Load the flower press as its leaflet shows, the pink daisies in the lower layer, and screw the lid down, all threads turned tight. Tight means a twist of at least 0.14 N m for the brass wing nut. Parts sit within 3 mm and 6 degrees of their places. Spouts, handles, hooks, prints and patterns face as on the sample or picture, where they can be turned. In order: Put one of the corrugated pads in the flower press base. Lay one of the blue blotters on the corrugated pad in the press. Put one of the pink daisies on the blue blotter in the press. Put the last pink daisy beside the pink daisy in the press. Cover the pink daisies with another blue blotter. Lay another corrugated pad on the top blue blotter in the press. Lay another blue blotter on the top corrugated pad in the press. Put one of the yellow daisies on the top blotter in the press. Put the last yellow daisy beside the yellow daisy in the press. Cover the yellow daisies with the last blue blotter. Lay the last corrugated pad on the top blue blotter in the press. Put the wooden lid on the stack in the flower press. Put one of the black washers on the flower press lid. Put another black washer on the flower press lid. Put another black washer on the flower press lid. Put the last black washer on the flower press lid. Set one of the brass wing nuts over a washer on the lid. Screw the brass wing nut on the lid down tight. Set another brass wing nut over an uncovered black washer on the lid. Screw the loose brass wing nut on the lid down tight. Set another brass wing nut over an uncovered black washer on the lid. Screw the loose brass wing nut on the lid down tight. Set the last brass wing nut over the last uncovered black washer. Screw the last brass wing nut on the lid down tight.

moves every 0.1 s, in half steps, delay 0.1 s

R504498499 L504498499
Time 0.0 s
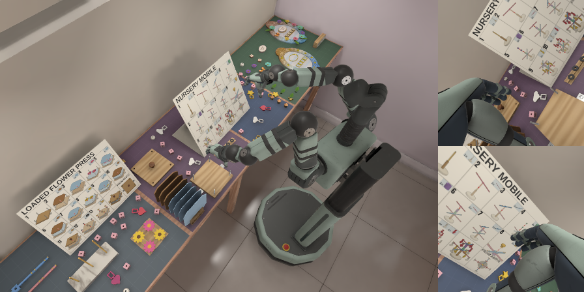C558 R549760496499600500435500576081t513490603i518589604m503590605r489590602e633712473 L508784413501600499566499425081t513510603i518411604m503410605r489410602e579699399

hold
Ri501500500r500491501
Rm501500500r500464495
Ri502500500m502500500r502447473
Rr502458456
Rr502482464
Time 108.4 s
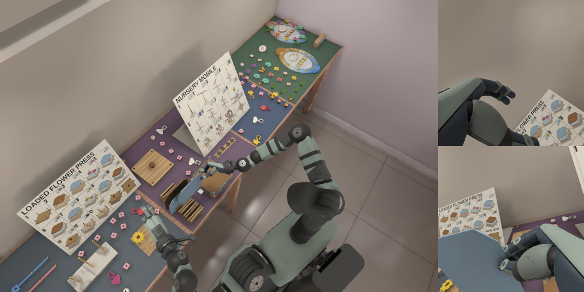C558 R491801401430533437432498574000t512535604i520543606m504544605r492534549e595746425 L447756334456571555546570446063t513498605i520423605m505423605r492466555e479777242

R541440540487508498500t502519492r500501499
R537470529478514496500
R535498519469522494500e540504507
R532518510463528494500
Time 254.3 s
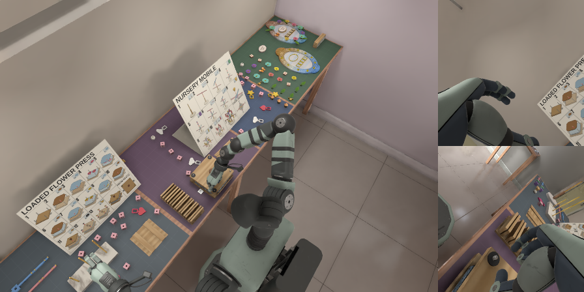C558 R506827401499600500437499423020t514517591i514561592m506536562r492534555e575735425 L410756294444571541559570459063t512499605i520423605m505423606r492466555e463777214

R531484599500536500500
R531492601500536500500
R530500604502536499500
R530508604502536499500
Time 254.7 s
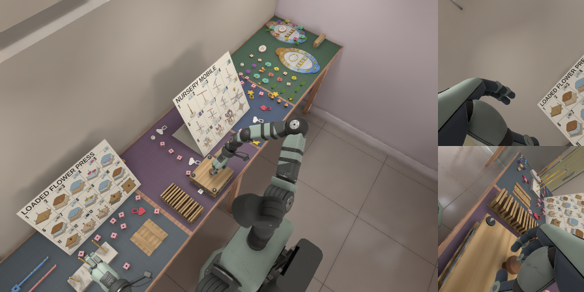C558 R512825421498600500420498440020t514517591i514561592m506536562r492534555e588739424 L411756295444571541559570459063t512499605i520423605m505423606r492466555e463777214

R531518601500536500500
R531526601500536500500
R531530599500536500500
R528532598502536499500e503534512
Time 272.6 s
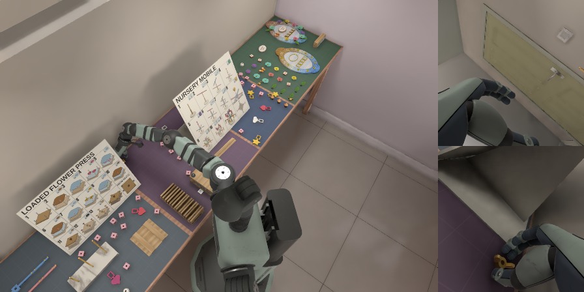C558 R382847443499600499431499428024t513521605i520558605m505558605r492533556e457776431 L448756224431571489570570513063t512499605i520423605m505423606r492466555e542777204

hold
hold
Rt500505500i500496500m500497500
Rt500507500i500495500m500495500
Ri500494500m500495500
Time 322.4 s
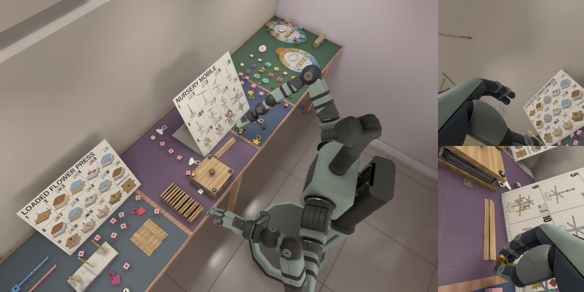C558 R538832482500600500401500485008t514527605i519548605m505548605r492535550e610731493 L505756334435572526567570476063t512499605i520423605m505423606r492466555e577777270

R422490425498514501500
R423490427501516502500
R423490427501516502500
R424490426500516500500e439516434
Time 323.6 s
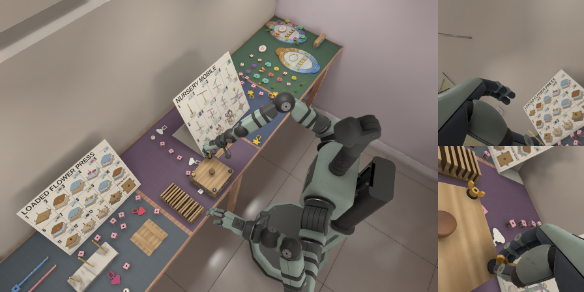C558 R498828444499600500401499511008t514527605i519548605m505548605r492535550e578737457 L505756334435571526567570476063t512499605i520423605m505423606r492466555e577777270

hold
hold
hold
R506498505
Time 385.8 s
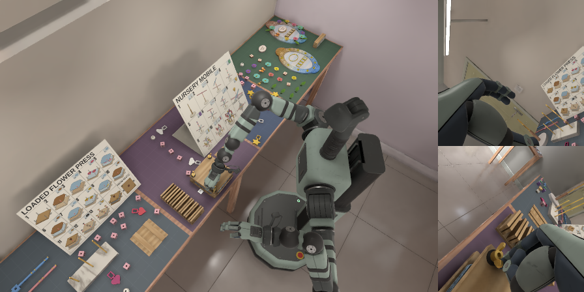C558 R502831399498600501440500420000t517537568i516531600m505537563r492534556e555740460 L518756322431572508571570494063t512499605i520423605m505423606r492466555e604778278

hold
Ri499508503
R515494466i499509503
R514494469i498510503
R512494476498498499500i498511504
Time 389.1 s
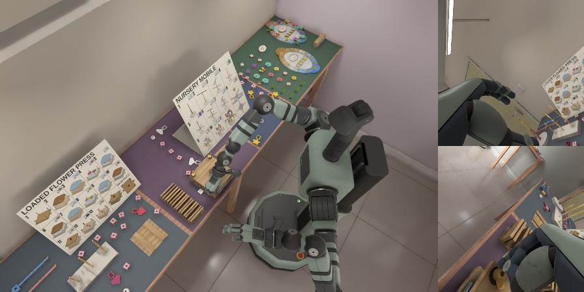C558 R504831393501600499442500419000t517537568i516532601m505537563r492534556e554742458 L519756321430571508571570494063t512499605i520423605m505423606r492466555e604777277

R469494523i498513505
R473494522
R486494517i497514505
R501496510i497515505e502494508
R508494506i497515504
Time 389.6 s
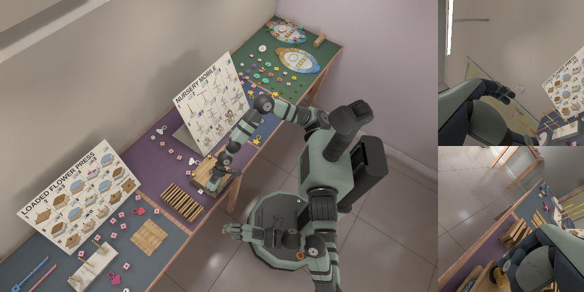C558 R504831394501600500441500419000t517537568i516535602m505537563r492534556e555741458 L519756321430571508571570494063t512499605i520423605m505423606r492466555e603777277

R509492502i497513503
R508480500i498511502
R507468502i498510502
R503466512
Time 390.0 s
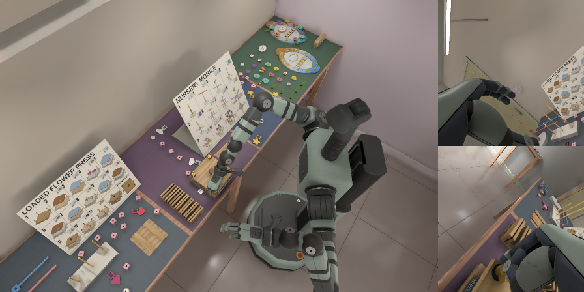C558 R506829394500600500440500420000t517537568i514544606m505537563r492534556e555739459 L518756322431572508571570494063t512499605i520423605m505423606r492466555e603777278

R499470517i499503500
R498482513i501495499
Ri501494498
hold
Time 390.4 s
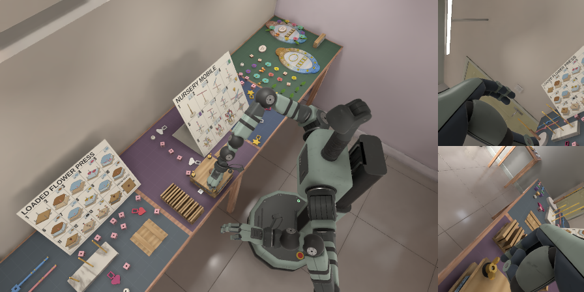C558 R506823396500600500440499420000t517537568i514545606m505537563r492534556e557735461 L518756321431571508571570494063t512499605i520423605m505423606r492466555e603777277

hold
hold
Rt500500506i499507502m500500503
Rt499493524i500523504m499504518
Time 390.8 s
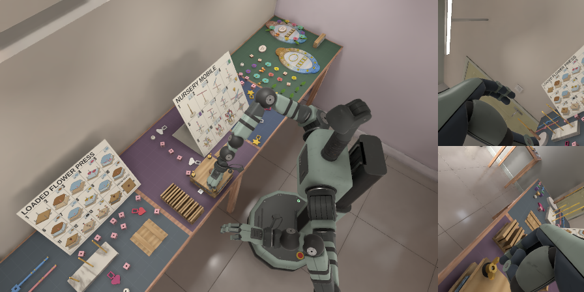C558 R506823396500600500440500420000t517537568i514541604m505537563r492534556e558735461 L518756321431571508571570494063t512499605i520423605m505423606r492466555e604777277

Rt497472535i501537502m499524536
R502498501t496457528i504535499m501543536
Rt497462512i505526496m503543522
Rt498476501i504514497m500528508
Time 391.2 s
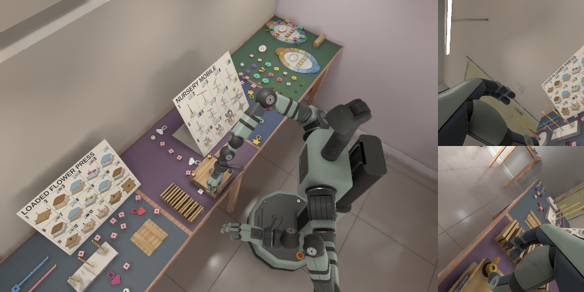C558 R506823396500600500440500420055t514506605i516579607m505567603r492534556e558735461 L518756321431571508571570494063t512499605i520423605m505423606r492466555e604777277

Rm500516500
Rt500496499
Rm500504499
R502498506498500501500t500505501i500499501m500498500
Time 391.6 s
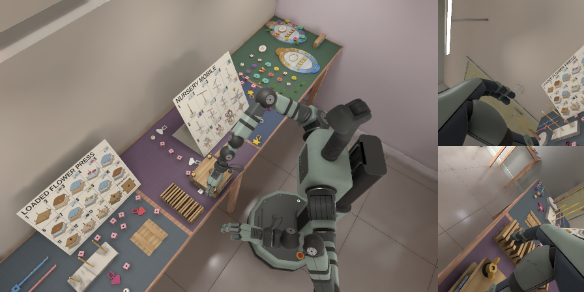C558 R506823396500600500440500420081t513490603i519589604m505589605r492534556e558735461 L518756321431571508571570494063t512499605i520423605m505423606r492466555e604777277

R497494520493506498500t500509501i500495501m500494500
R493488542488512495500t500511501i500492501m500491500
R483478571483520492500t500511500i501491500m500490500
R478470596476528488500t500511500i501490500m500489500
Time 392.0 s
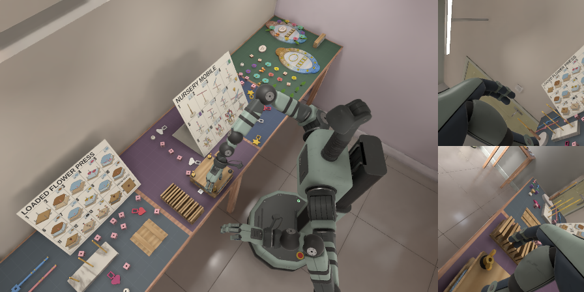C558 R505822402502600494436496424069t513500605i519582606m505582605r492534556e558735466 L518756321431571508571570494063t512499605i520423605m505423606r492466555e604777277

R477472609471532486500t500511500i500490500m500489500
R481478614471532486500t500511500i500490500m500489500
R493490612475532484500t500511500i500489500m500489500
R505500611477534484500t500506500i500489500m500489500e543528592
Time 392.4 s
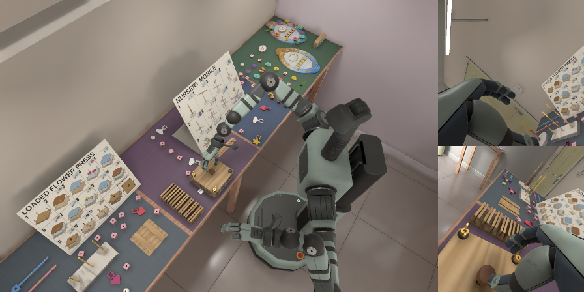C558 R500816424508596472419490442042t513514605i520569605m505568605r492534556e563737487 L518756321431571508571570494063t512499605i520423605m505423606r492466555e604777277

R526512605479536483500i500495500m500495500e551530589
R547526599480538483500t500503500i500495500m500495500
R565532589485540484500t500501500i500498500m500499500
R575534580489542482500t500511497i499493498m500494498r500500498
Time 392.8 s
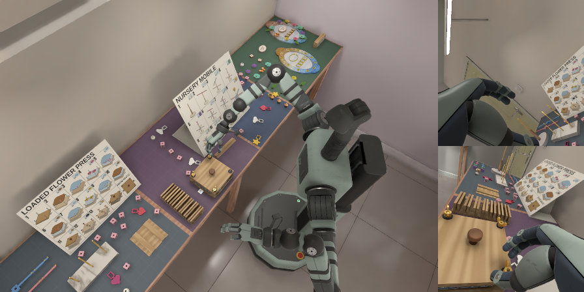C558 R507820445509589455406494468029t513519605i520560605m505560605r492534556e575743506 L518756321431571508571570494063t512499605i520423605m505423606r492466555e604778277

R578530575493544483500t500502500i500498500m500498500r500500499
R579528577495546483500t500507498i500496499m500497499
R574522576499548484500t500497501i500502501m500501501r500500501
R570520578503550482500i500501501
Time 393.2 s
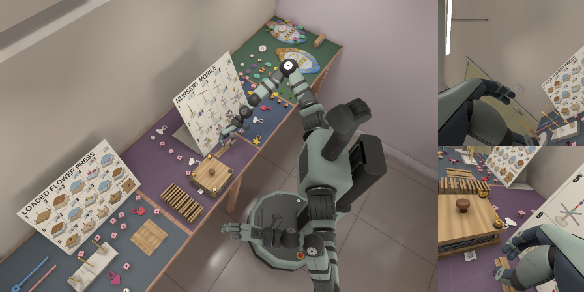C558 R523827461504585448400505501019t513525603i520556605m505556604r492534555e592747520 L518756321430571508571570494063t512499605i520423605m505423606r492466555e604778277

R564514577508548483500e577520530
R560512576512548484500e569522524
R553508576517548487500
R549506575519550488500
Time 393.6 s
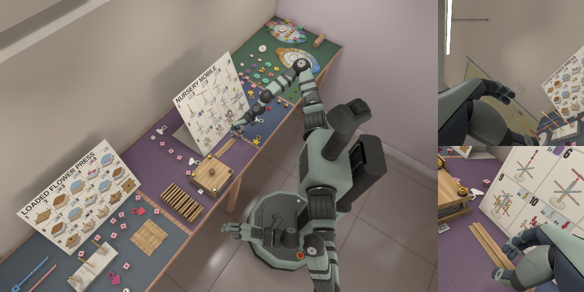C558 R536830477496588452408515536023t513522604i520558606m505557605r492534556e610752527 L518756321430571508571570494063t512499605i520423605m505423606r492466555e604778277

R544506575519550488500
R543504575521548488500
R540502574524548489500
R538502574524548491500
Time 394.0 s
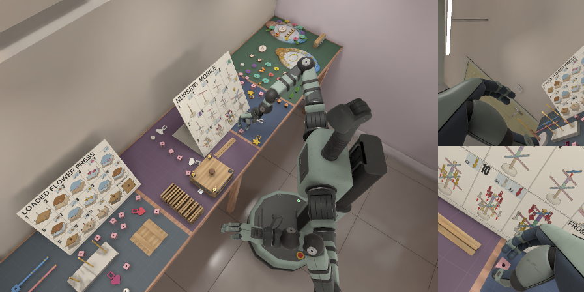C558 R545832493490594468428515568023t513522604i520558606m505557605r492534556e614749527 L518756322430571508571570494063t512499605i520423605m505423606r492466555e603778277

R534502574525546493500
R533502572525546493500
R532502574527546494500e426464459
R532502580530544496500
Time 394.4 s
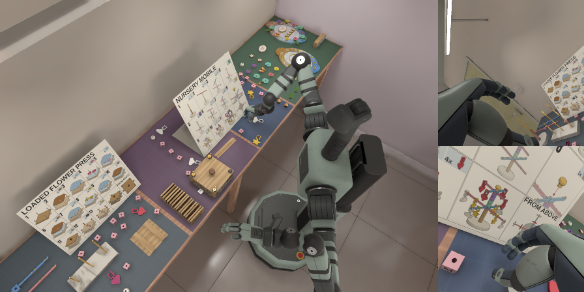C558 R553833509488599489457505590023t513522604i520558606m505557605r492534556e604737520 L518756321431571508571570494063t512499605i520423605m505423606r492466555e603778277

R532504589530544496500
R534504594529542498500e436492460
R535504598527536499500e455502475
R534504603525528499500
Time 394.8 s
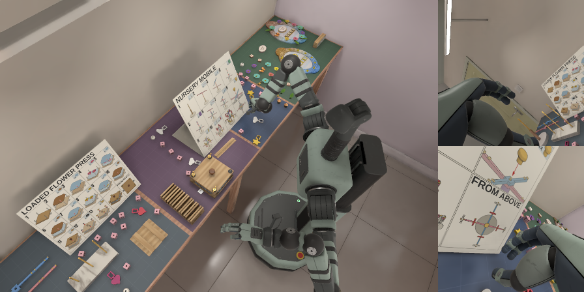C558 R559834529491599514487485598023t513522604i520558606m505557605r492534556e590734513 L518756321431572508571570494063t512499605i520423605m505423606r492466555e603778277

R533506607518518499500
R533508607513506501500
R531508608506494500500
R531510606501486498500
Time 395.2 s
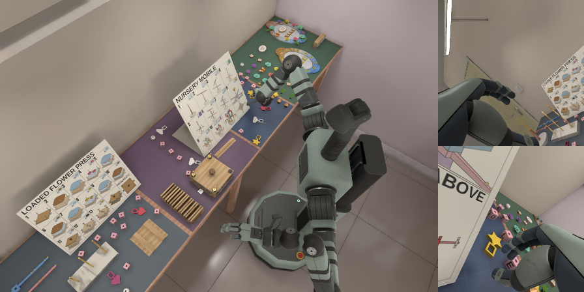C558 R565836549494596526497474597023t513522604i520558606m505557605r492534556e594737516 L518756321431572508571570494063t512499605i520423605m505423606r492466555e604778277

R528512602494478495500e574492518
R525512595490472495500e531482499
R522510591485464492500e500486492
R519510586481458491500e483504499
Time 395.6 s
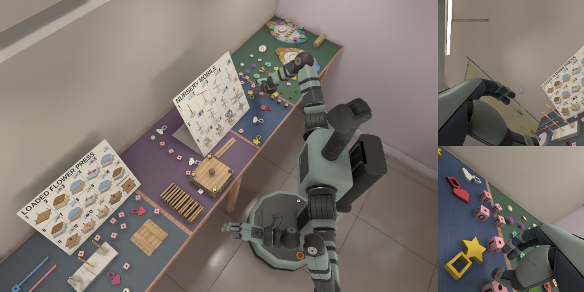C558 R571839571493597522482478596023t513522604i520558606m505557605r492534556e608736520 L518756322430571508571570494063t512499605i520423605m505423606r492466555e604778277

R516512583476454490500e489528512
R514512577476454490500
R513510561481464493500
R510506541488476495500
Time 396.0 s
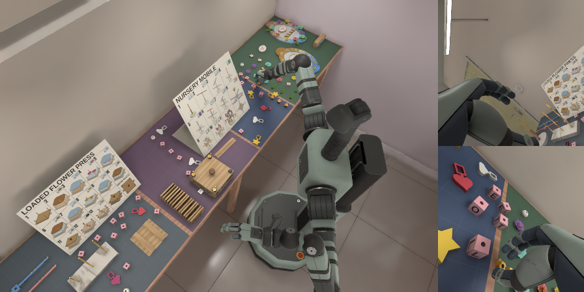C558 R575842590497600503449496586023t513522604i520558606m505557605r492534556e606741523 L518756322431572508571570494063t512499605i520423605m505423606r492466555e604778277

R505502517495488497500
R501498504
hold
hold
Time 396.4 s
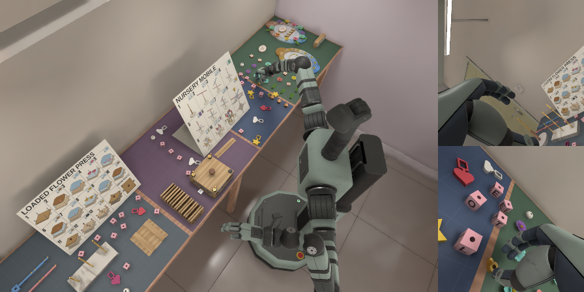C558 R576842594499600499442500581023t513522604i520558606m505557605r492534556e608747525 L518756322431571508571570494063t512499605i520423605m505423606r492466555e603778277

hold
hold
R501498498
R501498496
hold
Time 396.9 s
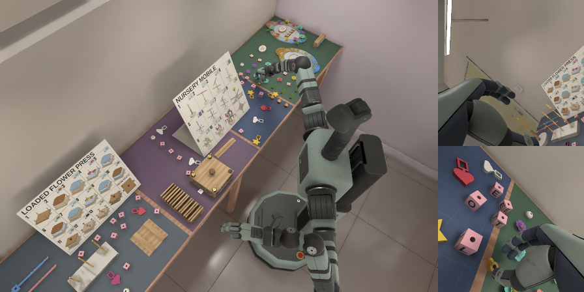C558 R576842593499600499442500581023t513522604i520558606m505557605r492534556e608747525 L518756322431571508571570494063t512499605i520423605m505423606r492466555e603778277

hold
hold
R502506499500496500500
R504516501500492500500
R506524500
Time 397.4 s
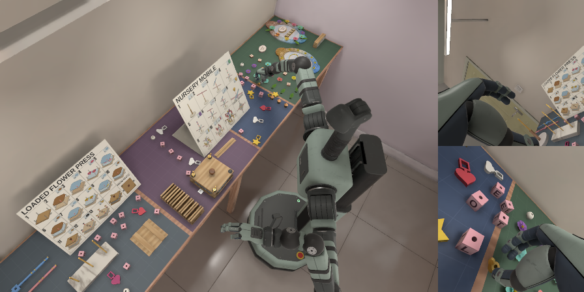C558 R576843593499600499440500580023t513522604i520558606m505557605r492534556e609747526 L518756322431571508571570494063t512499605i520423605m505423606r492466555e603778277

R504522499
R502516499
R501510498
hold
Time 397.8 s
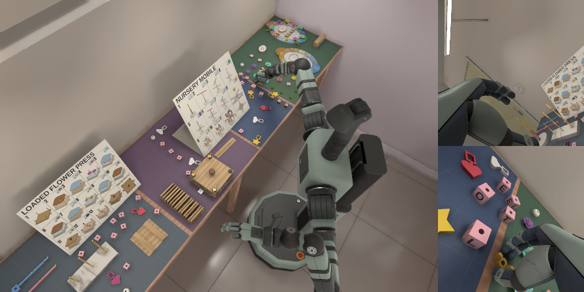C558 R577848594499600499439500579023t513522604i520558606m505557605r492534556e609751527 L518756322431571508571570494063t512499605i520423605m505423606r492466555e603778277

R501500498
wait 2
R502498499t500502500i500497499m500498500
Rt500505500i500493499m500495500
Ri500494500
Rt500504500i500496500m500495500
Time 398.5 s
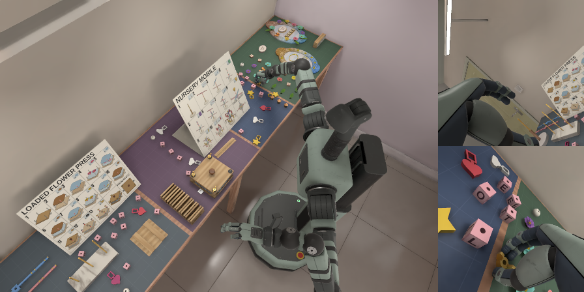C558 R577848593499600499439500579019t513523604i520554605m505555605r492534556e609752527 L518756322431571508571570494063t512499605i520423605m505423606r492466555e603778277

Rt500504500i500495500m500495500
Rt500504500i500495500m500495500
Rt500499500m500495500
Rt500504499i500499499m500499499r500500499
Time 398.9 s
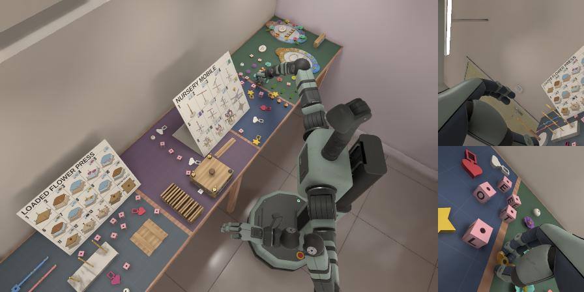C558 R577848593499600499439500579010t513527605i520549606m505550606r492534556e609752527 L518756322431571508571570494063t512499605i520423605m505423606r492466555e603778277

Rt500508498i499499499m500499499r500500497
R502492499
R502484499t501508498i499497499m500496498
R501474498r500500498
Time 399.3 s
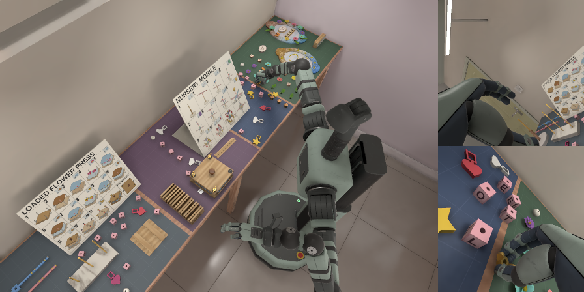C558 R577848593499600499439500579009t513527605i520549605m505550606r492534554e609751527 L518756322431571508571570494063t512499605i520423605m505423606r492466555e603778277

R501468498t501506498i500496499r500500498
R502470499
R502478499r500501498
R502490499
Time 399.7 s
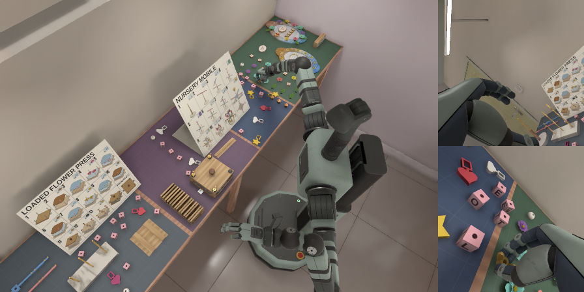C558 R577842593499600499439500579009t513528604i520548605m506550605r492534551e609747526 L518756322431571508571570494063t512499605i520423605m505423606r492466555e603778277

Rt500506499i499498499m499496499
Rt500505499m499497499
Rr500500501
R501496496m500497499
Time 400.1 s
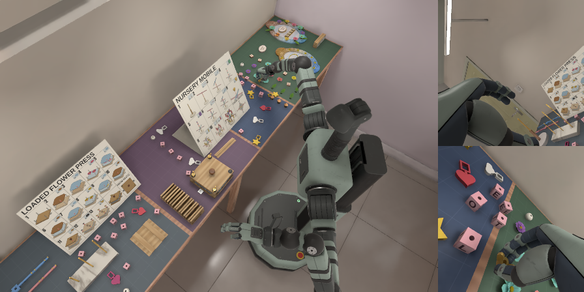C558 R577841594499600499439500579009t513527605i520549605m505549605r492535550e609746525 L518756322431571508571570494063t512499605i520423605m505423606r492466555e603778277

R497492482500496500500
R492482465500492500500
R485470440500486500500
R478460417500480500500
